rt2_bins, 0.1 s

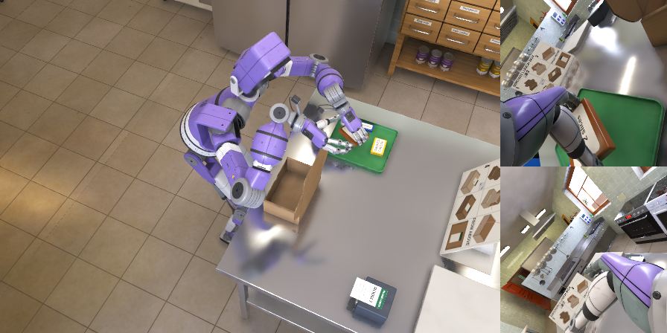R 514 -148 481, 76 62 -16, 61 -78 -14, 96, tips 15 -12 123, 21 106 124, 4 106 125, -13 107 122. L 497 180 78, 16 26 -95, -84 53 0, 96, tips 16 13 122, 21 -108 122, 4 -106 125, -13 -105 121. Base. Camera 689 -1179 1753, -26 50 -82, 91 42 -3

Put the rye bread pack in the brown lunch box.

0 128 128 128 128 128 128 0 128 128 128 128 128 128 128 128 128 128 128 128 127 128 129 127 127 127 15 128 128 128 128 128 128 128 128 128 128 128 128 128 128 128
